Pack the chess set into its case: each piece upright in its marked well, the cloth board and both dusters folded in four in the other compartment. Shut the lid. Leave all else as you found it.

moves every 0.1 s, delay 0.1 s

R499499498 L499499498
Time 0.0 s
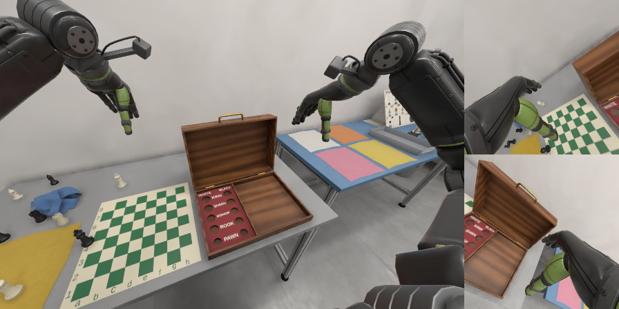C535 R555549356501600500464501593096t515488623i521606624m504606625r487607622l472604602e612547299 L429542354501600499535499406096t515512623i521394624m504394625r487393622l472396602e399529274 E479535

E509501
E532504
R500498499 E564509
E598513
E623517
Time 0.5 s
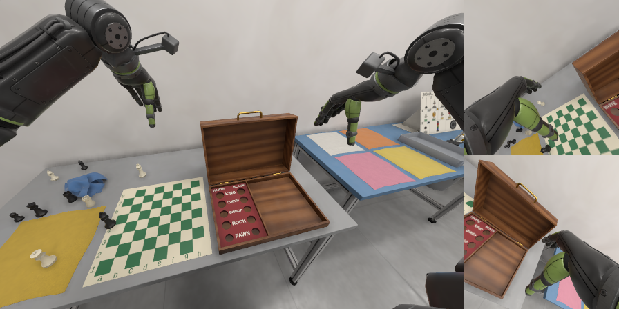C537 R581548341500600499485501599096t515488623i521606624m504606625r487607622l472604602e624547273 L457541366500600499514499401096t515512623i521394624m504394625r487393622l472396602e411529295 E491537

L499499499 E638519
E638519
E625517
E598513
E562509
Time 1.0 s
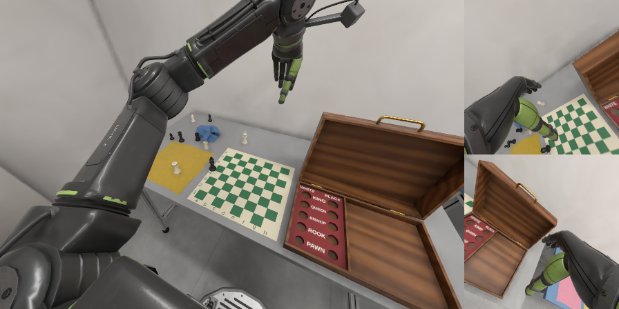C542 R632546264500600499551501586096t515488623i521606624m504606625r487607622l472604602e623545184 L553539362500600499448499414096t515512623i521394624m504394625r487393622l472396602e472527336 E531542

hold
hold
hold
hold
hold
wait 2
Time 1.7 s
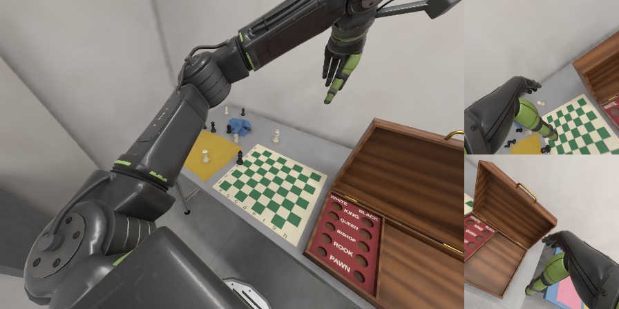C543 R635546249500600499560501580096t515488623i521606624m504606625r487607622l472604602e617545171 L567539356500600499439499421096t515512623i521394624m504394625r487393622l472396602e483526339 E537543

B502505494
B507516482
B514529466
B520540453
B524548443
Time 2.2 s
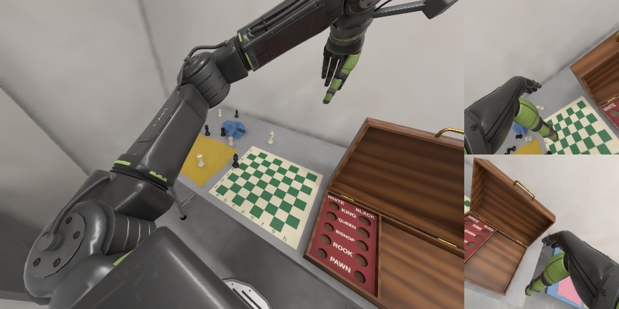C543 R634546250500600499560501580096t515488623i521606624m504606625r487607622l472604602e617544174 L566539357500600499439499421096t515512623i521394624m504394625r487393622l472396602e482527341 E537543

B527553438
B528555436
B527553437
B524547443
B519538454
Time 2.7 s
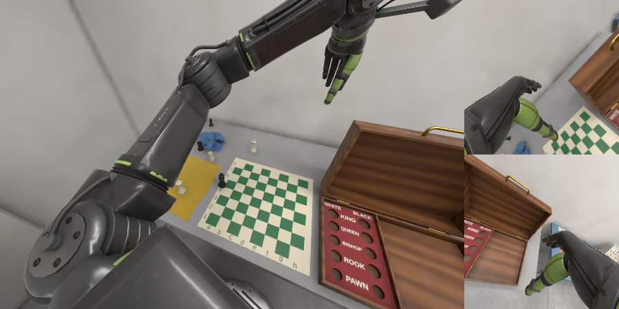C543 R636546249500600499560501580096t515488623i521606624m504606625r487607622l472604602e618545170 L567539356500600499439499421096t515512623i521394624m504394625r487393622l472396602e485526338 E537543

B513528466
B507516481
hold
hold
hold
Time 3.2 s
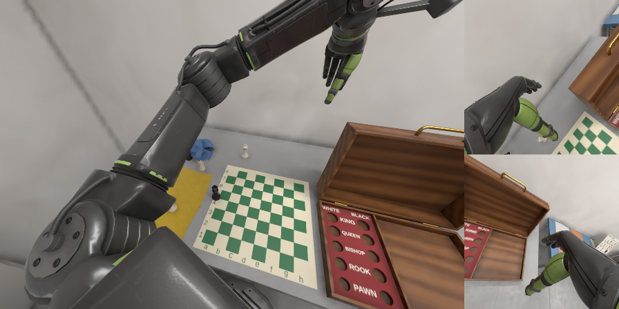C543 R635546249500600499560501580096t515488623i521606624m504606625r487607622l472604602e617545170 L567539355500600499439499421096t515512623i521394624m504394625r487393622l472396602e484526338 E537543

hold
hold
hold
hold
hold
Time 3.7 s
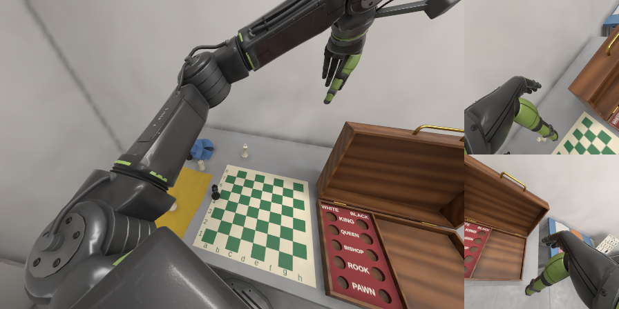C543 R635546249500600499560501580096t515488623i521606624m504606625r487607622l472604602e617545171 L567539356500600499439499421096t515512623i521394624m504394625r487393622l472396602e484526339 E537543

hold
hold
hold
Li501500500r500508501l500501501
Li502500500m501500500r500538496l502520507
Li502500500m502500500r502562471l505552498
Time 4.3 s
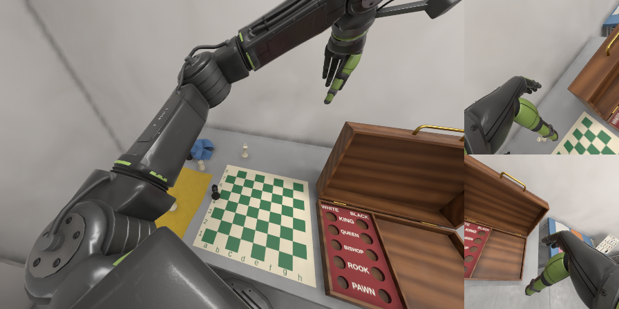C543 R635546249500600499560501580096t515488623i521606624m504606625r487607622l472604602e617545171 L567539356500600499439499421096t515512623i522395624m504394625r487400622l472397603e483526339 E537543

Lr502551451l507561471
Lr503523453l505538452
Ll502511465
Ll500499484
Lr500500498l501500497
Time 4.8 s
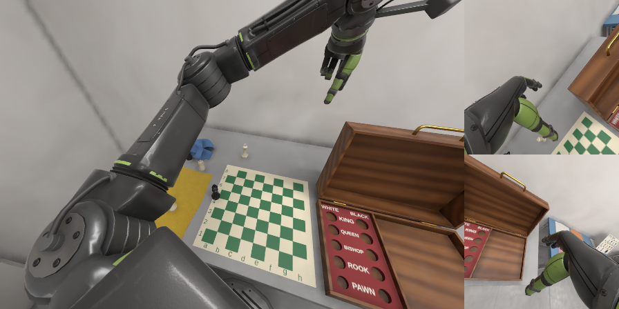C543 R635546249500600499560501580096t515488623i521606624m504606625r487607622l472604602e617545171 L567539356500600499439499421096t515512623i523394624m506394625r490460568l479462563e483526339 E537543

L493501501t500499500i500501500m500501500r500500499l500500498
L485505502500499500500
L474511504500498500500t500497501i500504501m500502500l500499498
L464515506500498500500i501502501m500503500
L457518508500498500500t500495501i501504501m500505500
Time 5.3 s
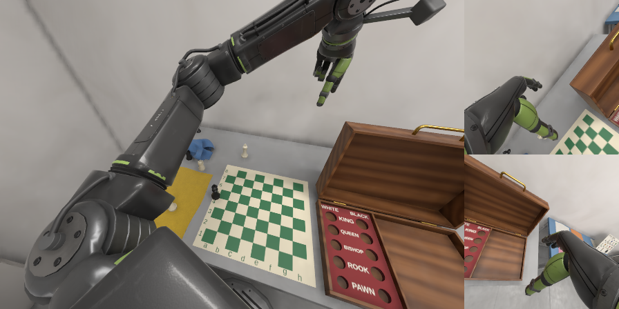C543 R635546249500600499560501580096t515488623i521606624m504606625r487607622l472604602e617545171 L559543357500600499441499419096t515510624i523397625m506395625r490460566l479461560e474531343 E537543

L456519508500497500500t500493502i500504501m500502501r500500499
L456519507500497500500t500495500i500504500m500504500r499500500
L457518507499498500500t500490502i500504501m500505500r500500499e458513504
L456519507499498500500t500480502i499508502m500511500r500500497l500500497
L456519507500497500500t500501500i500500499m500501500r500500501l500501500
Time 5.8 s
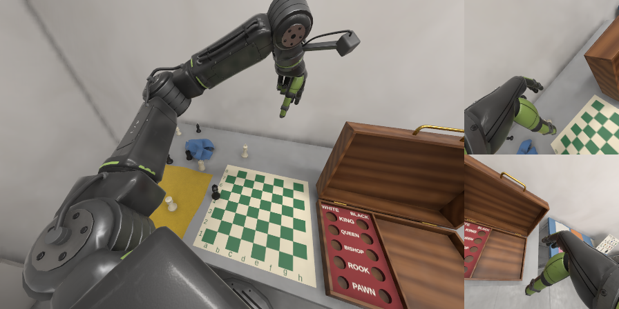C543 R635546249500600499560501580096t515488623i521606624m504606625r487607622l472604602e617545171 L536553362500600500445500417081t515499626i524403626m506403625r490460565l479461559e451539347 E537543

L457519507500497500500t500495500i500503500m500504500r500500499l501500500
L457518508500497501500t500509497i500497498m500501499r500500502l500500502
L457518507499497501500t500500498i500501499m500504500l500500501
L457519507499497500500t500504498i500501499m501503500
L456519507500498500500t500498499i500504500m501505500
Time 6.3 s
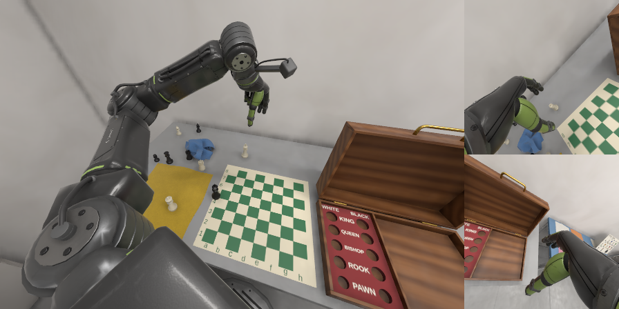C543 R635546249500600499560501580096t515488623i521606624m504606625r487607622l472604602e617545171 L514563366500600500449500414074t515497625i523406625m506409625r490460566l479461559e428547342 E537543

L456519507500498500500t500496500i500505500m500504500
L457519507500497500500t500494500i500505500m500505500
L457519507500497500500i500505500
L462517506500498500500t500496500i500505500m500503500
L471512505500498500500t500494500i500503500m500503500r500500499
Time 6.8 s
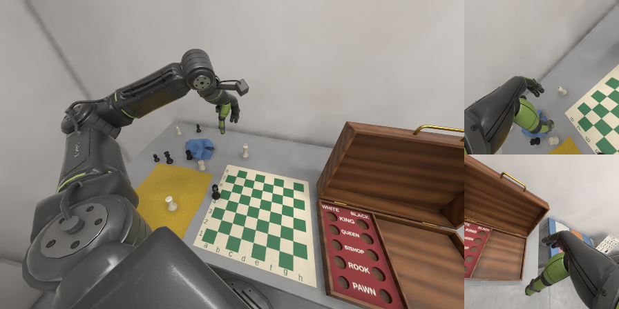C543 R636546249500600499560501580096t515488623i521606624m504606625r487607622l472604602e618545171 L491574370500600500454500411062t515491624i523414625m507415625r490460566l479461559e407551330 E537543

L482507503t500486499i500506500m500507499r500500497l500499498
L492503501t500497500i500502500m500502500r500499500l501500500
Lt500505500m500498500r500500501
Ll500500501
Lt500504500i500499500
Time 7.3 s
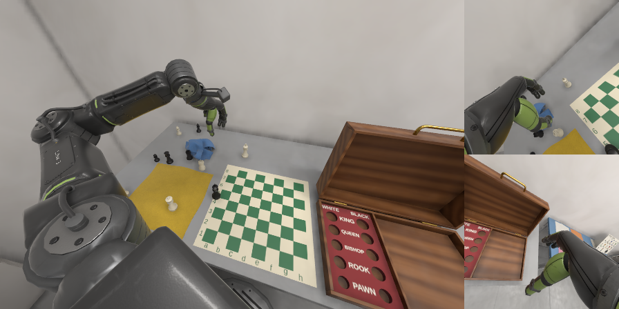C543 R636546249500600499560501580096t515488623i521606624m504606625r487607622l472604602e618545171 L485577371501600500455500411054t515487624i523418625m506418625r490460566l479461559e403551326 E537543

hold
hold
L499498500
hold
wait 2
L490502501500499500500m500501500
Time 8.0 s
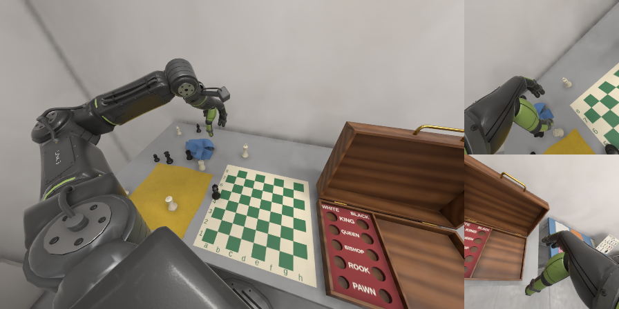C543 R635546249500600499560501580096t515488623i521606624m504606625r487607622l472604602e618545171 L485577371501600500455500411057t515489624i523417625m506417625r490460566l478461559e403551327 E537543

L479506503t500498500m500501500
L468510505500498500500t500494500i500503500m500502500r500500499
L460513507500497500500t500497500m500503500r500499500
L455514507500496500500t500494500i500504500m500504500r500500499
L455515507500496500500t500499500m500502500r500500501
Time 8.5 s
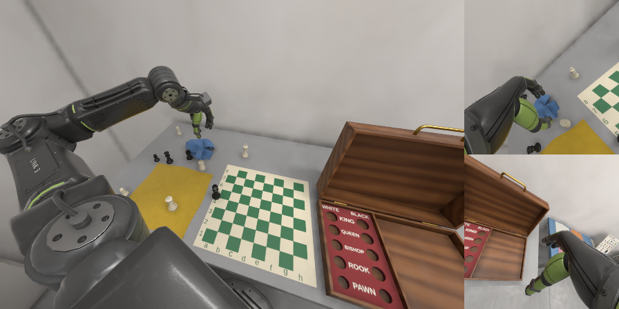C543 R636546249500600499560501580096t515488623i521606624m504606625r487607622l472604602e618545171 L467583374500600500459500409049t515484624i523421625m506420625r490460566l478461559e392550314 E537543

L456515508500497500500t500495500i500502500m500502500r499500500e481498470
L456514508500497500500t500501500i501500500m500501500r500500501e485499472
L456514508500496500500t500496500i500502500m500503500r500500499e487499474
L455515508500496501500t500501500i500501500m499500500r501500500
L456514508500497500500t500495500i500503500m500502500r500500499
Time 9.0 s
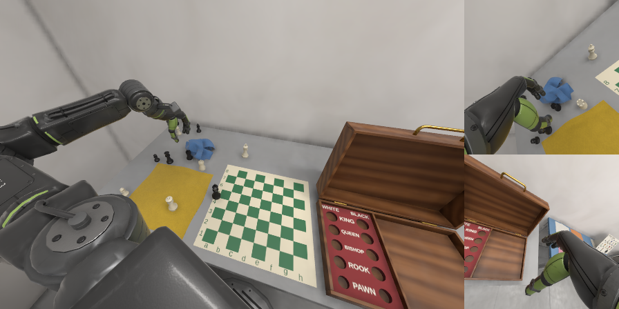C543 R636546249500600499560501580096t515488623i521606624m504606625r487607622l472604602e618545171 L443591379500600500465500406043t515481624i524423625m506423625r490460566l478461559e384549299 E537543

L456514508500497500500t500501500i500501500m500500501r500500501
L456514508500496500500t500496500i500502500m500503500r499500500
L456514508500496501500t499500500i500502500m500503500
L456514508500496500500t500495499i500503500m500503499e496503488
L458516508500497500500t499500500m500502500
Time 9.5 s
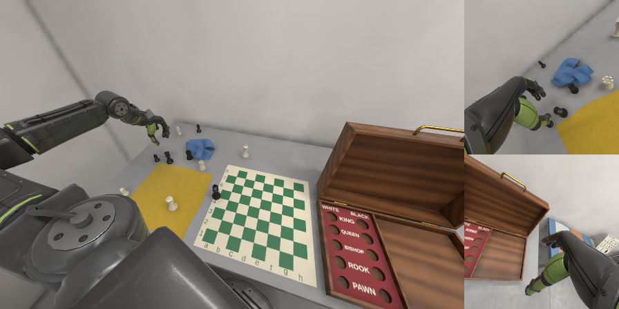C543 R636546249500600499560501580096t515488623i521606624m504606625r487607622l472604602e618545171 L419599383500600500471500404037t515478624i524426625m506426625r490460566l478461559e382548291 E537543

L466524506t500497500i500502500m500502500
L476532504500499501500t500502500i500501500m500499500
L486531503t500501500m500501500
L493524502
L497512500m500501500
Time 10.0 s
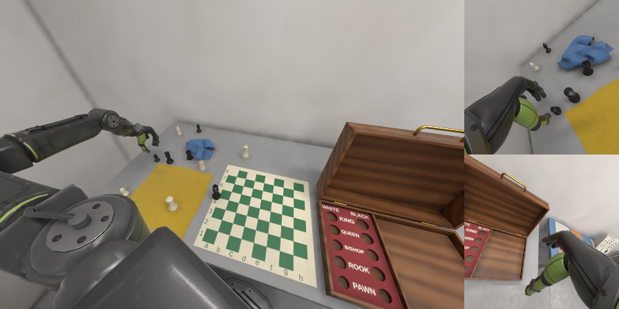C543 R636546249500600499560501580096t515488623i521606624m504606625r487607622l472604602e618545171 L407614385500600499473499404035t515478624i524428625m506428625r490460566l478461559e382550291 E537543

L499503500
hold
L501499500
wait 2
L501499500
L502499500
hold
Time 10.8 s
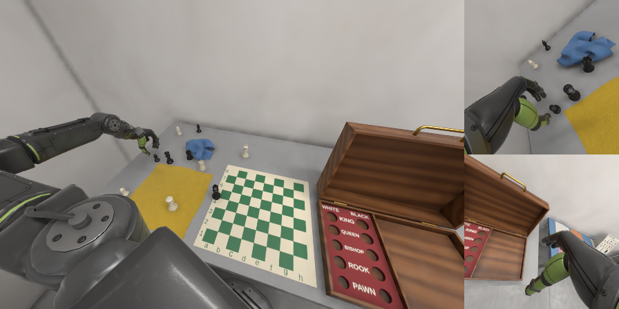C543 R636546249500600499560501580096t515488623i521606624m504606625r487607622l472604602e618545171 L407615386500600500473500404035t515478624i524428625m506428625r490460566l478461559e382550291 E537543

hold
hold
L501502500t500497500i500502500m500501500
L501506500t501493499i500504499m500504499r500500498l501500498
L501510500t500497500i500502500m500502500r501500500l501500500
L500513500t501492498i499504499m500504499r500500499l500500499
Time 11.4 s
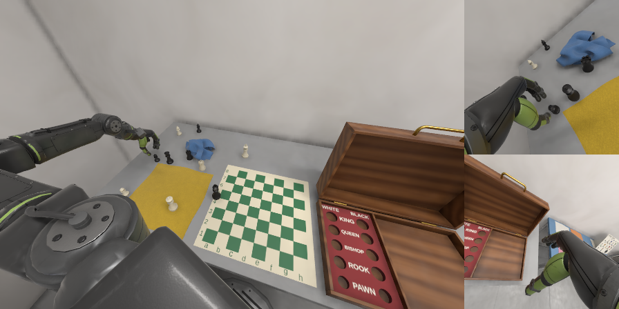C543 R636546249500600499560501580096t515488623i521606624m504606625r487607622l472604602e618545171 L407617386500600500473500404028t515474624i524431625m506431625r490460565l479461558e382550292 E537543

L500515500t500499500i500501500m500501500r500500501l500500501
L501515500t500494499i500503499m500503499r500499498l500500499
L501511500t499502501i500499501m500500501r500500501l500500501
L501507500t500495499i500502500m500503499r500500499l500500499
L501504500t500505501i500499501m500499501r500500502l500500501
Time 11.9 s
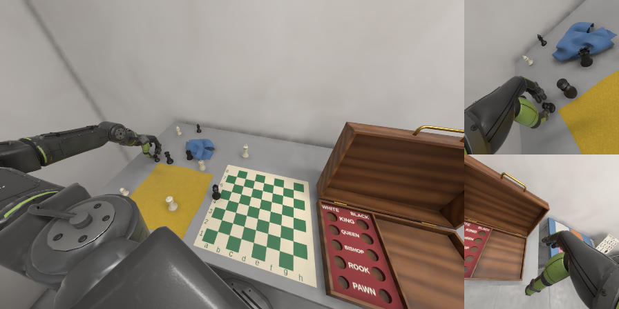C543 R636546249500600499560501580096t515488623i521606624m504606625r487607622l472604602e618545171 L407624386500600500473500404022t515470623i523433625m506433625r490460565l478461559e383550294 E537543

hold
hold
hold
Lt500496501i500506500m500505500
Lt500496500
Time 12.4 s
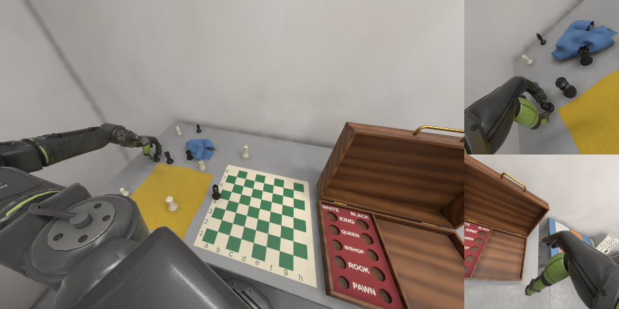C543 R636546249500600499560501580096t515488623i521606624m504606625r487607622l472604602e618545171 L407625386500600500473500404025t515473624i523434626m506434625r490460566l478461559e383550294 E537543

Lt500495500i500506500m500505500
Lt500495500i500506500m500505500
Li500506500m500505500
Lt500496500i500506500m500505500
Lt500501500i500501499m500505500
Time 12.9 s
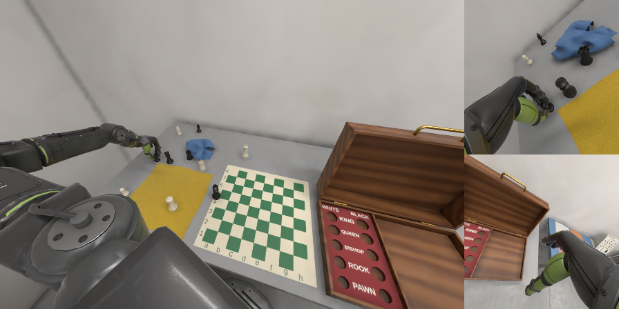C543 R636546249500600499560501580096t515488623i521606624m504606625r487607622l472604602e618545171 L407625386500600500473500404011t515468625i524442626m506442625r490460566l478461559e383550294 E537543

Lm500505500
Lm500506499
Lt500493498i499504499m500501499r500500499
Lt500487497i499506499m500501498r500500497l501500498
Lt500491498i500504500m500500499
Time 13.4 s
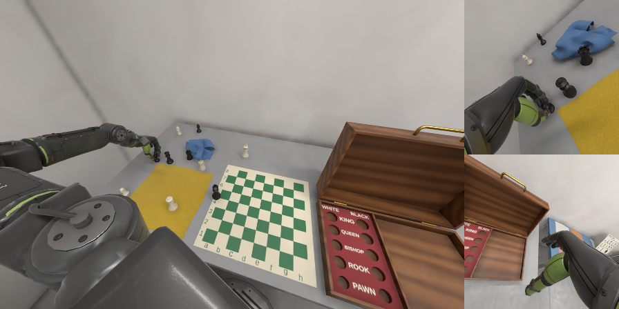C543 R636546249500600499560501580096t515488623i521606624m504606625r487607622l472604602e618545171 L407625386500600500473500404009t515468625i524443625m506445625r490460565l478461559e383550294 E537543

Li500504499m500502499r500500497l501500497
Lt501493498i499506498m500503499r500500497
Lr500500497l500500498
Lm500502499l500500498
Li499505498r500499498l500499498
L500497500
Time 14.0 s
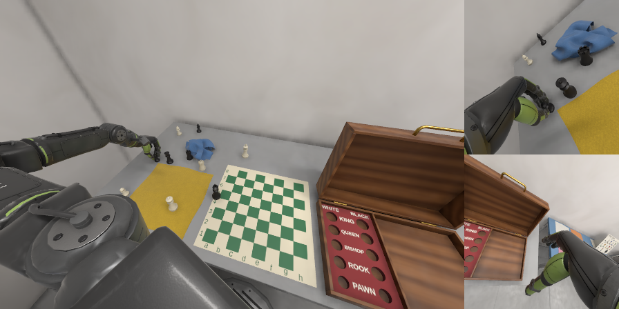C543 R636546249500600499560501580096t515488623i521606624m504606625r487607622l472604602e618545171 L407625386500600500473500404008t514467624i524443626m506446625r490460560l479460555e383550294 E537543

L500491499e498504495
L500483500e498502493
L501475500
L502471500t503494499r500499499l500500499
L502470500
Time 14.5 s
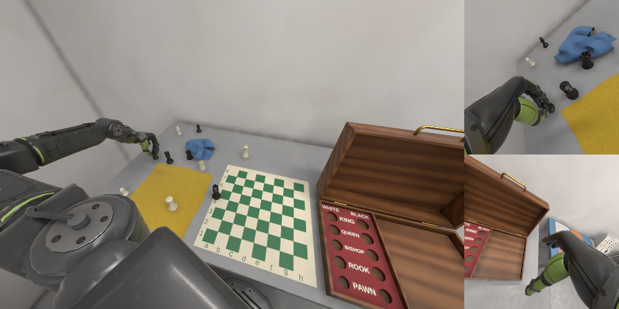C543 R636546249500600499560501580096t515488623i521606624m504606625r487607622l472604602e618545171 L407617386500600500473500404006t514466624i524444625m506446625r490459559l479459554e382550291 E537543

L509468499
L520464497
L531466495500501500500
L538474493500503500500
L543485490500506500500t502493498i498506498e502502507
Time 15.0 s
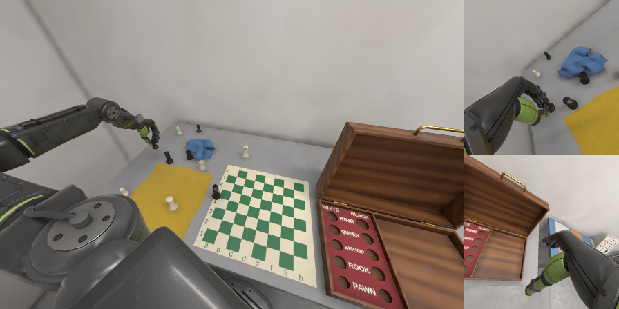C543 R636546249500600499560501580096t515488623i521606624m504606625r487607622l472604602e618545171 L417600384500600500472500404006t515466624i525443625m506446624r490458559l478459553e382548291 E537543

L547493488500509500500t502492498r499500499e502505508
L550498486500511500500i498507498r499499498l500499499
L551499486500511500500t502493498
L550499486500511499500t501495498i499506498m500500501
L551499486500511499500r500500501
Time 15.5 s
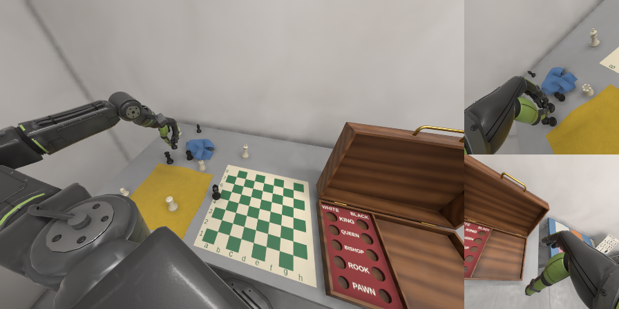C543 R636546249500600499560501580096t515488623i521606624m504606625r487607622l472604602e618545171 L442597377500600500456500410006t515466624i524443626m506446625r490457557l478459552e384549297 E537543

L550499486500511500500l501501501
L550500486499511500500
L550500486499511500500
L550499486500511499500
L549499484500511499500
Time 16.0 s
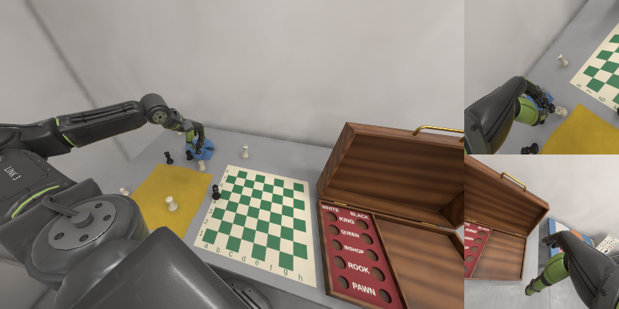C543 R636546249500600499560501580096t515488623i521606624m504606625r487607622l472604602e618545171 L469597369500600500438500421006t515466624i524444625m506446625r490458558l479459553e391550311 E537543

L548499482500510500500
L547499478500510500500
L544499474500509500500
L542499470500508500500
L542499469500508499500
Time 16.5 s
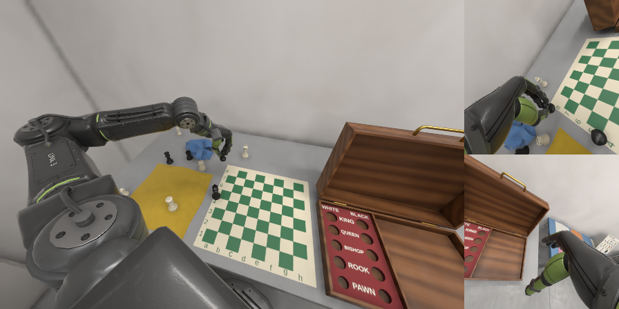C543 R635546249500600499560501580096t515488623i521606624m504606625r487607622l472604602e618545171 L494597357500600500425500434006t515466624i524444625m506446625r490458558l479459553e403554326 E537543

L542499470500509499500e530503526
L541499470500509500500e535503526
L541499470500508500500e541502526
L542500469500508500500
L542499470500509499500
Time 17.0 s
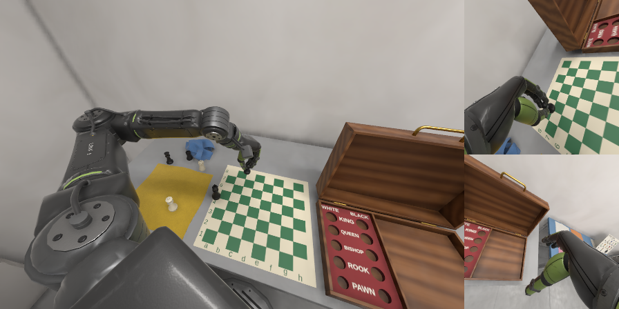C543 R636546249500600499560501580096t515488623i521606624m504606625r487607622l472604602e618545171 L517597341500600500416500446006t515466624i524444625m506446625r490458558l479459553e423555340 E537543

L541499470500509499500
L540500468500507500500
L538501465500505500500
L536501464500503499500e554500508
L535502463500503499500
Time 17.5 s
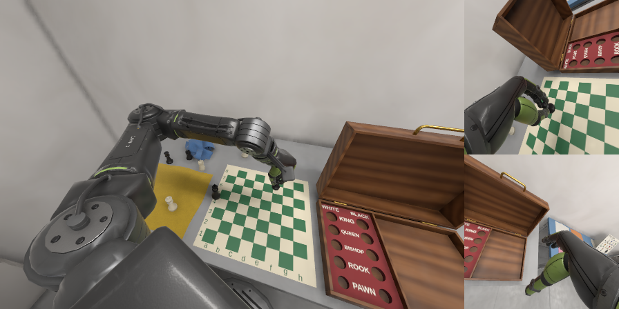C543 R635546249500600499560501580096t515488623i521606624m504606625r487607622l472604602e617545171 L538598323500600500410500457006t515466624i524444625m506446625r490458558l479459553e450557347 E537543

L534501462
L534501462500502500500
L534502462500502500500
L534502462500502499500
L533502463500502499500e552498483
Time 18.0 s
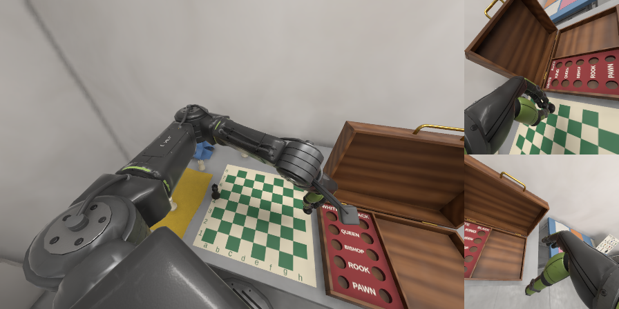C543 R635546249500600499560501580096t515488623i521606624m504606625r487607622l472604602e617544172 L558599303500600500408500461006t515466624i524444625m506446625r490458558l479459553e480558344 E537543

L534502463500503500500
L535502462
L534502462500502499500t503493499i498506498m500500499
L531504464500502499500t503492499m500501499r500500499l500499499
L527508467t503492498
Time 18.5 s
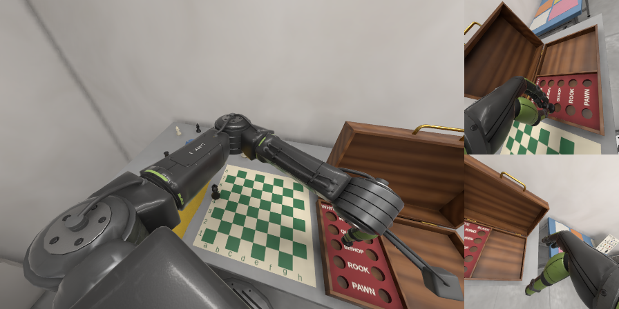C543 R635546249500600499560501580096t515488623i521606624m504606625r487607622l472604602e617544172 L576601283500600500406500465006t515466624i524444626m506446625r490458558l479459553e505559332 E537543

L524511470r500499498l500499499e530502474
L522512471i498508497e527502474
L522512471l500500499
L522514470
L517515477
